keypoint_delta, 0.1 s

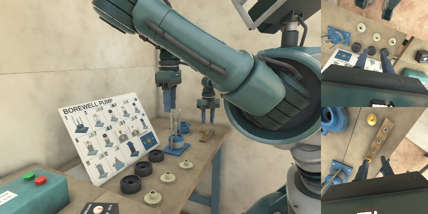R 244 311 1007, 0 100 2, 97 -1 23, 36. L 28 145 641, 0 100 1, -39 1 -92, 38. Base. Camera 410, -1 22 98, 100 3 0

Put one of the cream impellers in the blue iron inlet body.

R500500500505499501495500499 L484544471503500503496500497 B500500500
